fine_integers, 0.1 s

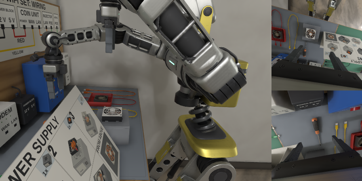R 568 -78 180, 0 0 -100, 4 -100 0, 100. L 335 16 383, 0 0 -100, 0 100 0, 90. Base. Camera 278 616 447, -6 -94 -34, -100 4 6
56783,-7821,17963,31361,678,-32,9998,33544,1558,38251,18,31374,61,8975,0,0,0

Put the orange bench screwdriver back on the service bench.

done
